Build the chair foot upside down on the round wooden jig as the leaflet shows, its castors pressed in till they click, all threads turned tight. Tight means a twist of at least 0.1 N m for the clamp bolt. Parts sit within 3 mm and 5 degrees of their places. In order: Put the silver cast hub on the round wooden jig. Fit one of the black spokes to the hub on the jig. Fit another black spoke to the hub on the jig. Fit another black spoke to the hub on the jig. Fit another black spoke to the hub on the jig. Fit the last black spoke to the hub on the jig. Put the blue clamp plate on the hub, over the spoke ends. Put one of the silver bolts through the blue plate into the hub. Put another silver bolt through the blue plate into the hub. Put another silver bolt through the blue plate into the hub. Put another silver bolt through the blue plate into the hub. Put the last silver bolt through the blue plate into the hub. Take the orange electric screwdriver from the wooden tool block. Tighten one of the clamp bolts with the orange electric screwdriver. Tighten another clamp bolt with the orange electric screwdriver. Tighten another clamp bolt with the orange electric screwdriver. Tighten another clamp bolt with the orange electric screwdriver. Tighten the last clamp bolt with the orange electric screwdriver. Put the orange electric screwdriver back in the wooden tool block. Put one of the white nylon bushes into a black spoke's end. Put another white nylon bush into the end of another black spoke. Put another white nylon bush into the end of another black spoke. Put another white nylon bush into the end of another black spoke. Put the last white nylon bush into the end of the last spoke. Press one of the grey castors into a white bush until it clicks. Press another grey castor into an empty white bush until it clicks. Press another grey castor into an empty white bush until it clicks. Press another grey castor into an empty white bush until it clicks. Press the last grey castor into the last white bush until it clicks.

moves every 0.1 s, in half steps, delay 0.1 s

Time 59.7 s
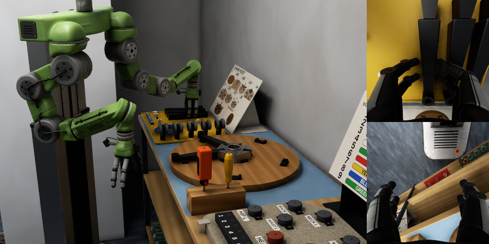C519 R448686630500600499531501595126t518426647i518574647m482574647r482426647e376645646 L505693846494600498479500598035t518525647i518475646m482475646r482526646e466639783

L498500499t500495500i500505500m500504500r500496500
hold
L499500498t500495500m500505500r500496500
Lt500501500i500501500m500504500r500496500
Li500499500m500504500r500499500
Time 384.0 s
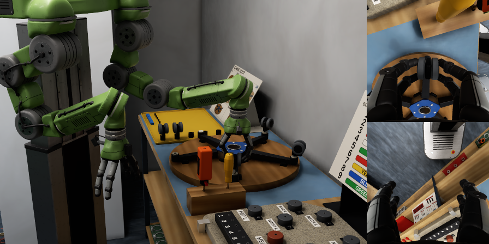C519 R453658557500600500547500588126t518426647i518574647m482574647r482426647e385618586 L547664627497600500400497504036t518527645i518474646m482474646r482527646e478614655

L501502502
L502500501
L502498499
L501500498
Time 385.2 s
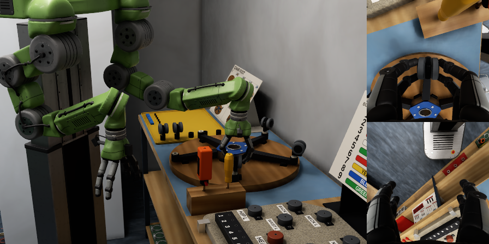C519 R453658557500600500547500588126t518426647i518574647m482574647r482426647e385618586 L548667628498600500400498504036t518527645i518474646m482474646r482527646e478615655

L500506500498500499500
L500508500
L498508499
L498506501
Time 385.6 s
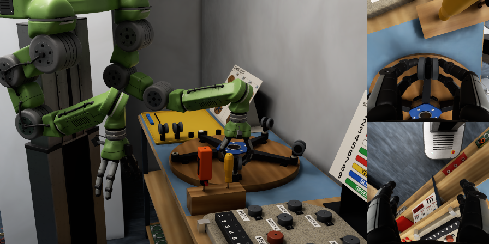C519 R453658557500600500547500588126t518426647i518574647m482574647r482426647e385618586 L548669628498600499400498504036t518527645i518474646m482474646r482527646e477616655

L498508501
hold
L498508501
L498510501500500500500
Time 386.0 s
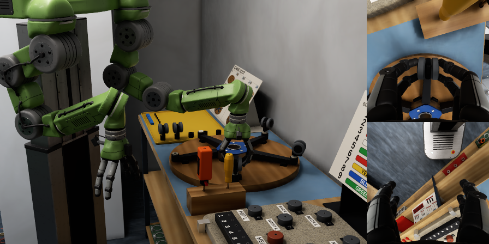C519 R452658557500600500547500588126t518426647i518574647m482574647r482426647e385618586 L548669627499600499400499504036t518527645i518474645m482474645r482527646e477616655

L498510501501500498500
L498510501501498498500i500534485m500535485r500464484
L498510501501498498500
L499510502502500499500
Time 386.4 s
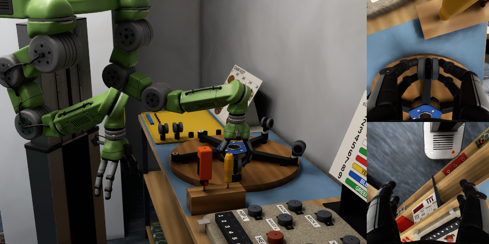C519 R452658557500600500547500588126t518426647i518574647m482574647r482426647e385618586 L547669627501600499400501504036t518527645i518474645m482474645r482527646e476617655

L502500501500500500500
hold
hold
hold
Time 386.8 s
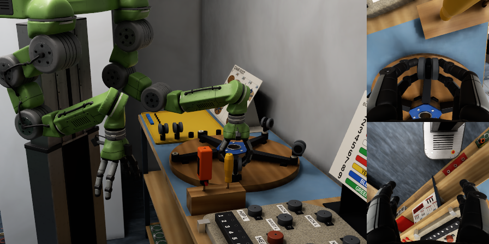C519 R453658557500600500547500588126t518426647i518574647m482574647r482426647e385618586 L548669627502600499400502504036t518527645i518474646m482475645r482527646e476617655

hold
hold
L501504502501500504500
L501504502500502508500
L501508502500502508500
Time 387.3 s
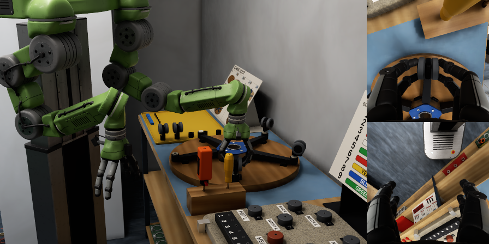C519 R453658557500600500547500588126t518426647i518574647m482574647r482426647e385618586 L548669627500600500400500504036t518527645i518474645m482474645r482527646e476617655

L499514502
L499516502
L498520501
L498524501
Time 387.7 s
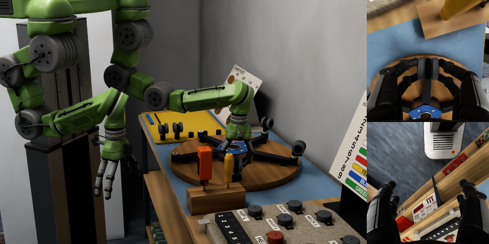C519 R452658557500600500547500588126t518426647i518574647m482574647r482426647e385618586 L548670627498600500400498504036t518527645i518474645m482475645r482527646e478616655

L499526504
L499530504
L497534503t500475490i500535484m500536484r500462483
L497534503t500473490i500536484m500537484r500461483
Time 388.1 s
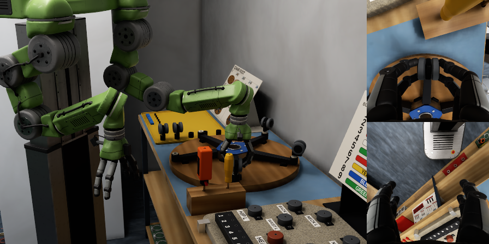C519 R452658557500600500547500588126t518426647i518574647m482574647r482426647e385618586 L548670627498600499400498504036t518527645i518475645m482475645r482527645e478616654

Lt500472489i500537483m500538483r500459482
L499530504i500538482m500539482r500458481
L499524504
L497520503
L498516501
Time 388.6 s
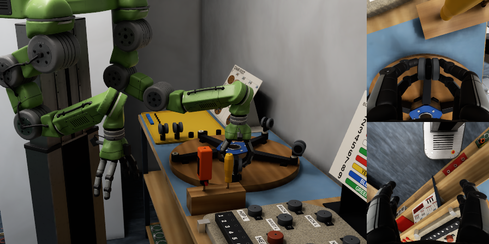C519 R452658557500600500547500588126t518426647i518574647m482574647r482426647e385618586 L548670627498600499400498504036t518527645i518475645m482475645r482527645e478616654

L498510501
L498506501
L499502502
L499502502
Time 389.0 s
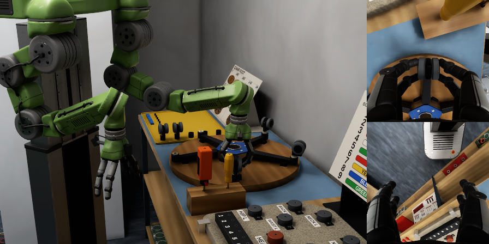C519 R452658557500600500547500588126t518426647i518574647m482574647r482426647e385618586 L548670627498600500400498504036t518527645i518475645m482475645r482528646e478616655

hold
Li500537483m500537483r500459481
hold
Lt500477492i500530488m500531488r500466487
L499502502t500491498i500512497m500513497r500486497
L499500502t500501500i500500501m500500501r500500501
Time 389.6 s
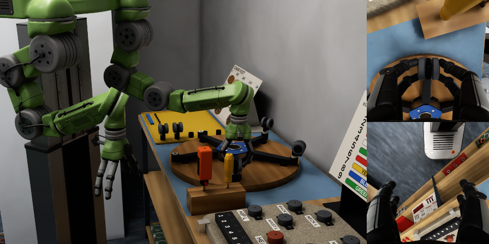C519 R453658557500600500547500588126t518426647i518574647m482574647r482426647e385618586 L548670627498600500400498504037t518528646i518475645m482475645r482528646e478616655

Li500499500m500499500r500501500
L499500502t500501499i500498500m500498500
L499488502r500500499
L499470502
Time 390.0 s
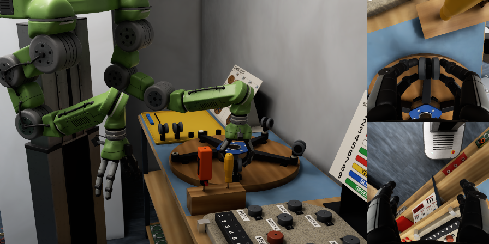C519 R453658557500600500547500588126t518426647i518574647m482574647r482426647e385618586 L548669627497600500400497504042t518531646i518473645m482473645r482531647e478615655

L498452499
L498442499i500498500m500498500
L498436501t500500501i500497501m500497501r500501500
L498434501t500501501i500497501m500496501e509476496
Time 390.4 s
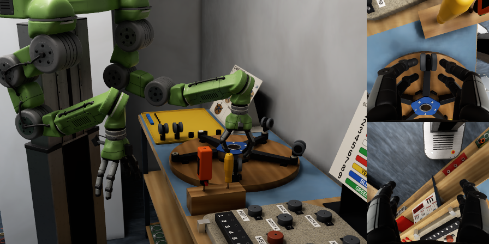C519 R453658557500600500547500588126t518426647i518574647m482574647r482426647e385618586 L548659627497600500400497504043t518530645i518472645m482472645r482530646e479611654

L498442499e511486497
L500456500i500498500e509488496
L499476502e507492498
Li500499500
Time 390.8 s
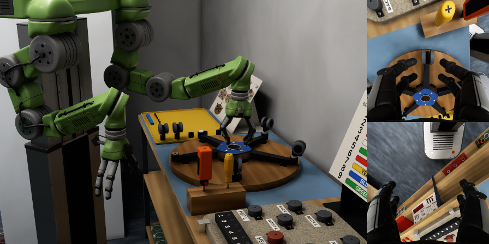C519 R453658557500600500547500588126t518426647i518574647m482574647r482426647e385618586 L548648627497600499400497504046t518531646i518469646m482469646r482531646e480607654

L498498499
hold
hold
B504495503
B511485509
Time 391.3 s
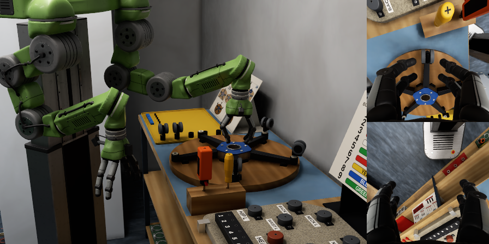C519 R453658557500600500547500588126t518426647i518574647m482574647r482426647e385618586 L548648627497600500400497504047t518531646i518469646m482469646r482531646e481607654

B520473516
B528463522
B533457526
B536453528
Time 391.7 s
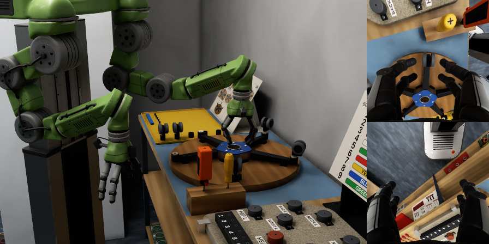C519 R459657545500600499542501591126t518426647i518574647m482574647r482426647e391618566 L550647620497600499400497499047t518531646i518469646m482469646r482531646e482607639

B537451528
B536453528
B532459525
B525467520
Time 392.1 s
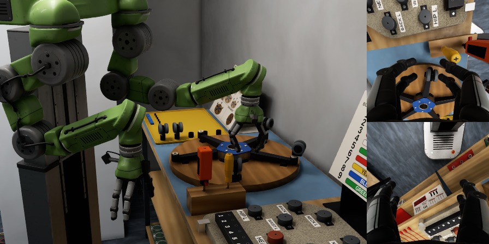C519 R469658524500600500535500594126t518426647i518574647m482574647r482426647e398618545 L555648606497600499400497492047t518531646i518469646m482469646r482531646e485607624

B518477514
B509488508
hold
L496498509
